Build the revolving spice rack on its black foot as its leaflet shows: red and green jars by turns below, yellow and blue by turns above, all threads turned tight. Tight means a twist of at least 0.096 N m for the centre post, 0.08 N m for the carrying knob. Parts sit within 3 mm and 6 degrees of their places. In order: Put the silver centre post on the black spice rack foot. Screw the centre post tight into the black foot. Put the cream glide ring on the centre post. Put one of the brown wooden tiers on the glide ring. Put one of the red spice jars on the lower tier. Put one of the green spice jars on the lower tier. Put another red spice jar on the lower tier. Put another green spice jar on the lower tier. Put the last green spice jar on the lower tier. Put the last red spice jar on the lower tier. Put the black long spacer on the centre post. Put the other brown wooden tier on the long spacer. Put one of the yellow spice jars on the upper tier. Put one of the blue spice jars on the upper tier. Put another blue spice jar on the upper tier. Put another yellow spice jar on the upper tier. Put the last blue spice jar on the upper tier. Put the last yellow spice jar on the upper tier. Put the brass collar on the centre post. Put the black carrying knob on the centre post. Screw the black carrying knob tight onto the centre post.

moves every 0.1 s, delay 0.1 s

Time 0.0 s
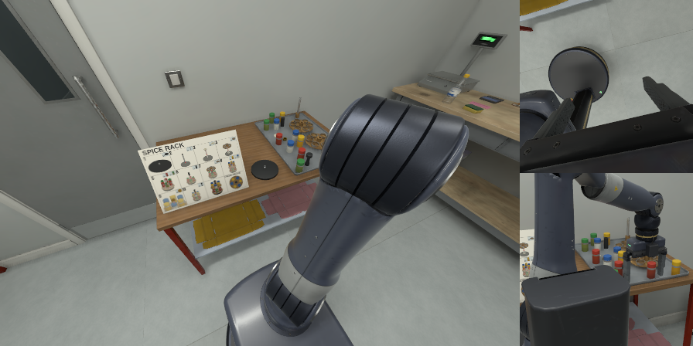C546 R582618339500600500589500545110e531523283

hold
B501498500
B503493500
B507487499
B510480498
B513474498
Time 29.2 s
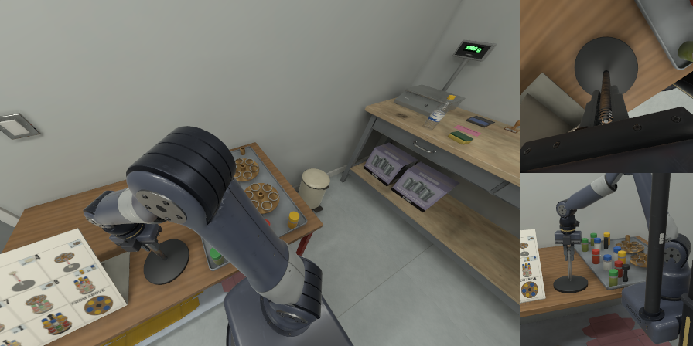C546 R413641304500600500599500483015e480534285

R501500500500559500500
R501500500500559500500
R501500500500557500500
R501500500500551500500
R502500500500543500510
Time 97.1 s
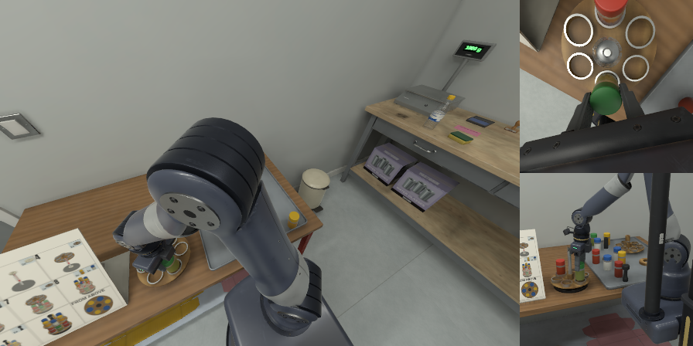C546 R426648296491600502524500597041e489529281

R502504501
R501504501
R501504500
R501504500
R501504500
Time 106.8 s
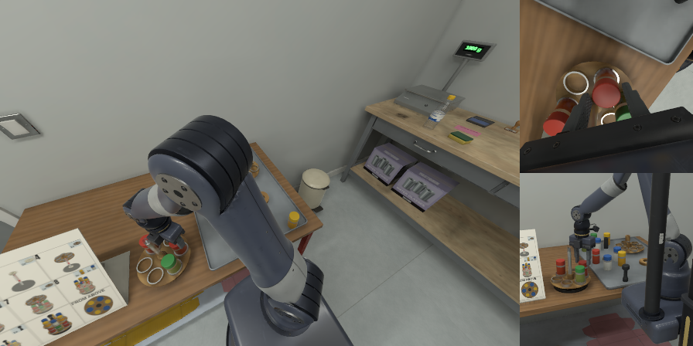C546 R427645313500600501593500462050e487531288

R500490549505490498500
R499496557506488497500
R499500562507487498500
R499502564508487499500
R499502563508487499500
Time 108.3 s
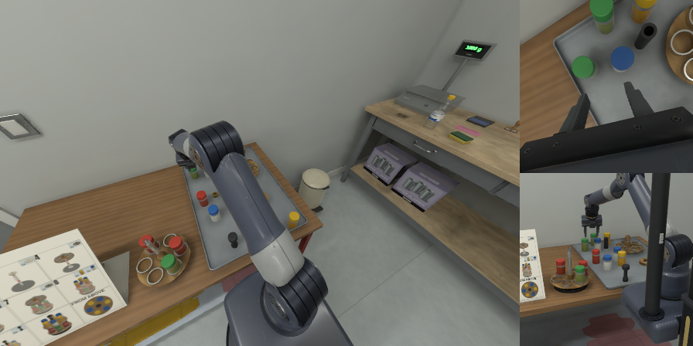C546 R423644405490593535596500527056e478554326

R496501560507488503500
R496502554507489503500
R497503546506490503500
R498505533504492503500
R499507523503495502500
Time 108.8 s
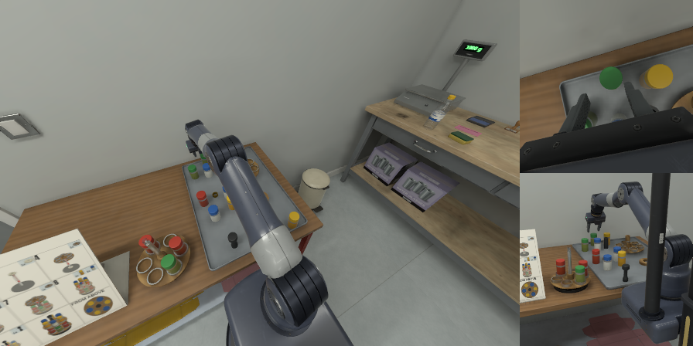C546 R421646437477588542587500549056e479577343

R498504511
R500501503501499501500
hold
hold
hold
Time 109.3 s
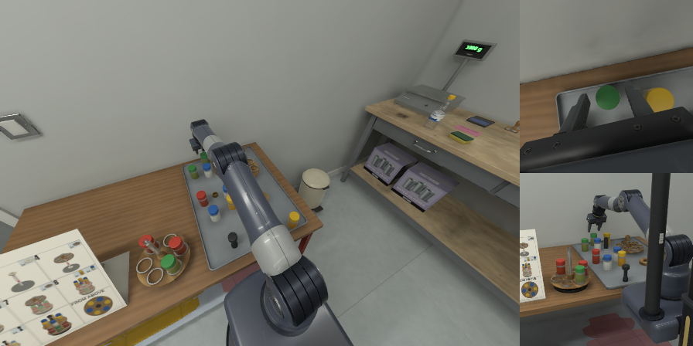C546 R421648441474587543586500552056e479581345

hold
hold
R500498499
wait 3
R501507499
R500515499
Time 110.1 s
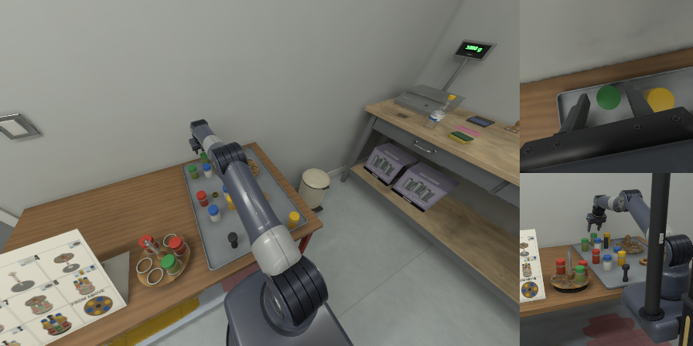C546 R420649441474587543586500552056e479581345

R500520499
R501519499
R501515499
R501510500
hold
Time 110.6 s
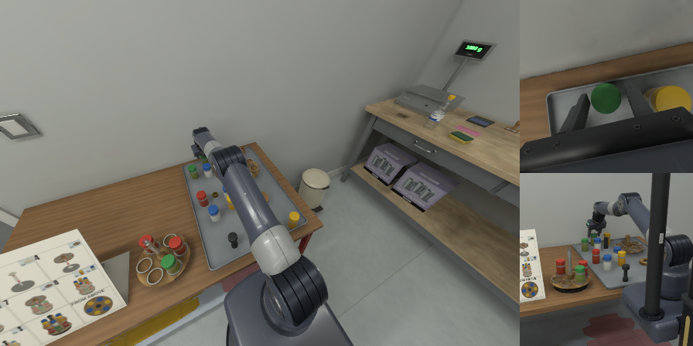C546 R420658441474587543586500552056e478585346

R501501499
hold
R501499499501501500480
hold
R501499499500500500500
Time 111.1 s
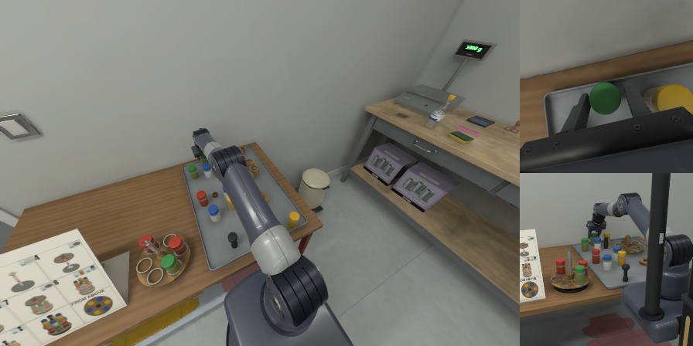C546 R420659441475586544586500551044e478585346

hold
hold
hold
R501499500500500500491
hold
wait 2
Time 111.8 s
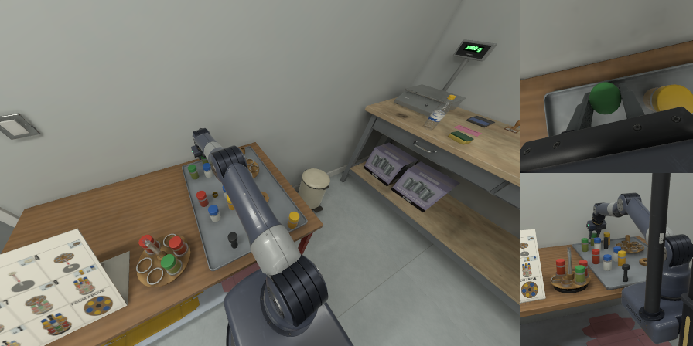C546 R420659441475587543586500551041e478585346

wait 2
R501486499
R501473499
R501461498
R500456496
R499453492
R498456484
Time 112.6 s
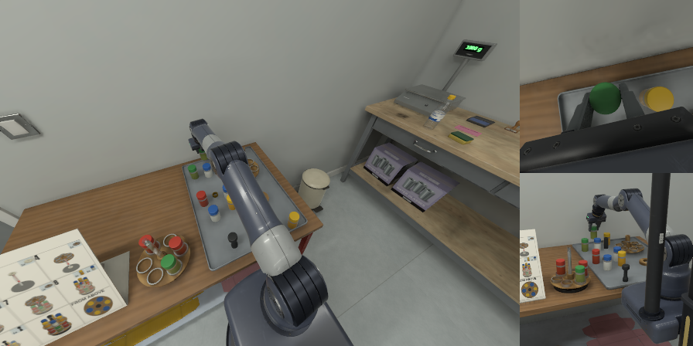C546 R420642440475587543586500551041e479576343

R496470467500502500500
R493484449500503500500
R492492440500503500500
R493494441
R492495440499502500500
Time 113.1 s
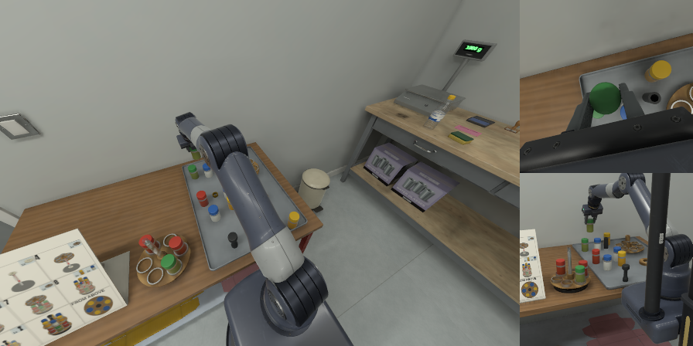C546 R417631418476586545588500548041e480552325

R492495440499503500500
R492495440500503500500
R492494441500502500500
R492494442499502500500
R492494442499503500500
